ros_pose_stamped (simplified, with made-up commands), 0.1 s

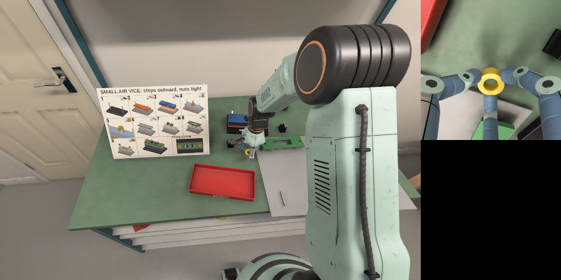R 483 -3 35, -1 0 -100, 99 -16 -1, 27, tips 0 -21 146, 19 11 146, -19 10 146. Base. Head -5 52. Camera 44 203 700, 61 -5 -79, -9 -100 0
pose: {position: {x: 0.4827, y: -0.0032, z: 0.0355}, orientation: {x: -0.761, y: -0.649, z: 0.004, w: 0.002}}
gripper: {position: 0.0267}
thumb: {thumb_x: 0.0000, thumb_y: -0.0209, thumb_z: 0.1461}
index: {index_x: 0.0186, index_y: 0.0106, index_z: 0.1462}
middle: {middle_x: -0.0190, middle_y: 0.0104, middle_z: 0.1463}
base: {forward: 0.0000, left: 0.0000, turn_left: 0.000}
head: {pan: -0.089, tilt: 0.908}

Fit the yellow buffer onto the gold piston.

pose: {position: {x: 0.4985, y: -0.0062, z: 0.0723}, orientation: {x: -0.761, y: -0.649, z: 0.004, w: 0.002}}
gripper: {position: 0.0118}
thumb: {thumb_x: 0.0000, thumb_y: -0.0161, thumb_z: 0.1443}
index: {index_x: 0.0112, index_y: 0.0069, index_z: 0.1429}
middle: {middle_x: -0.0109, middle_y: 0.0064, middle_z: 0.1426}
base: {forward: 0.0000, left: -0.0001, turn_left: 0.000}
